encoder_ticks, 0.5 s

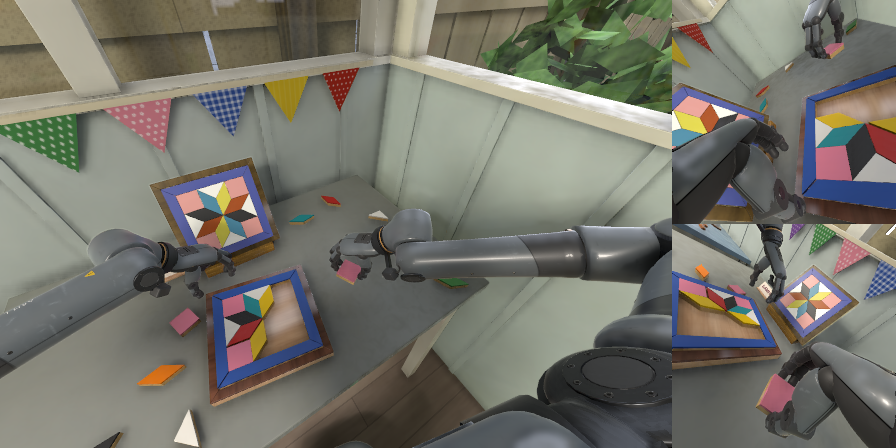R joints 37 84 -66 130 50 -28 26, 492 -175 86, 6 6 -100, 71 70 9, 47, tips 17 14 124, 26 78 125, 6 78 124, -13 41 61. L joints 41 66 -54 112 72 -47 -1, 560 155 86, -1 1 -100, -60 80 1, 66, tips 17 -5 123, 27 -88 125, 6 -89 125, -13 -40 66. Torso joints 706. Base. Camera 129 -25 625, 69 -22 -69, -30 -95 0
2471,3006,1300,3522,2615,1729,2348,47,17,14,124,26,78,125,6,78,124,-13,41,61,2514,2798,1429,3327,2867,1514,2032,66,17,-5,123,27,-88,125,6,-89,125,-13,-40,66,706,0,0,2048

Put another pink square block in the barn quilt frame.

2387,2747,1376,3464,2245,1472,2702,32,17,19,124,26,76,125,6,76,125,-13,41,61,2514,2799,1430,3327,2868,1515,2031,66,17,-5,123,28,-88,125,6,-89,125,-13,-40,67,706,0,0,2048
